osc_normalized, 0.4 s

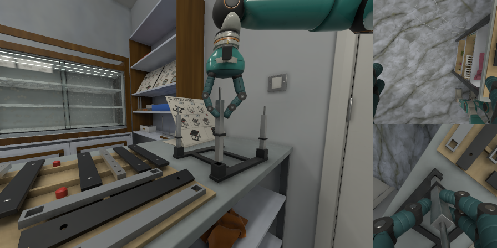R 335 -368 181, 3 1 -100, 83 56 3, 9, tips 0 -12 145, 12 14 146, -12 14 146. L 509 464 355, 26 0 -96, -1 -100 0, 126, tips 0 75 145, 12 -74 147, -12 -74 147. Base. Head -46 6. Camera 168 -66 183, 69 -71 -10, -72 -70 0

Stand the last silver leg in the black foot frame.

[0.002, -0.005, -0.028, 0.000, 0.000, 0.000, 1.00, 0.000, 0.000, 0.000, 0.000, 0.000, 0.000, 0.000, 0.000, 0.000, 0.000, 0.000, 0.000, 0.000, 0.000, 0.000, -1.00, 0.000, 0.000, 0.000, 0.000, 0.000, 0.000, 0.000, 0.000, 0.000, 0.000, 0.000, 0.000, 0.000, 0.000]
